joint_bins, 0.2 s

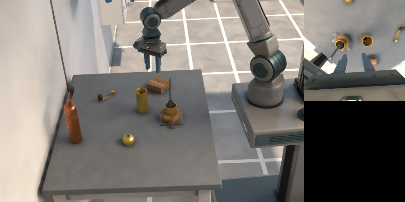R joints 48 23 51 104 -21 63 -42, 521 -65 239, 0 -1 -100, 79 -62 0, 40. Torso joints 549. Base. Camera 596 1477 1175, -3 -81 -58, -100 8 -5

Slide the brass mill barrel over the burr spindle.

118 147 117 121 114 120 132 169 128 128 128 128
